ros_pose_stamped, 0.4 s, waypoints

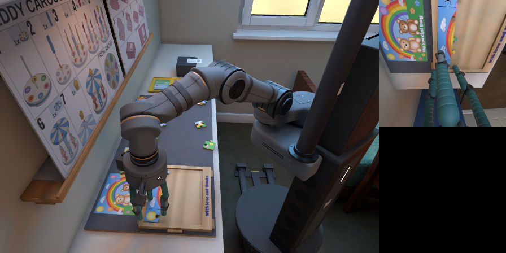R 77 640 45, 1 2 -100, 12 -99 -2, 59. Base. Camera -301 779 633, 64 -46 -61, -58 -82 1
pose: {position: {x: 0.0767, y: 0.6398, z: 0.0454}, orientation: {x: -0.998, y: -0.062, z: -0.005, w: 0.008}}
gripper: {position: 0.0590}
base: {forward: 0.0000, left: 0.0000, turn_left: 0.000}

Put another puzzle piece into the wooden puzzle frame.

pose: {position: {x: 0.1958, y: 0.5572, z: 0.0478}, orientation: {x: -0.991, y: -0.135, z: -0.004, w: 0.009}}
base: {forward: -0.0001, left: 0.0001, turn_left: 0.000}
